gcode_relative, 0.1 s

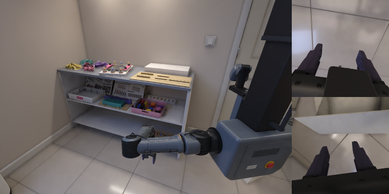R 387 -403 289, 27 -7 -96, -92 -32 -24, 50. L 301 450 324, 0 0 -100, -53 -85 0, 76. Base. Camera -451 601 1239, 89 -14 -44, -15 -99 1

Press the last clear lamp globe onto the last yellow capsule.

T1 G91 G1 X1.7 Y-5.0 Z-2.2 A0.7 B-0.3 C3.8 S50.3
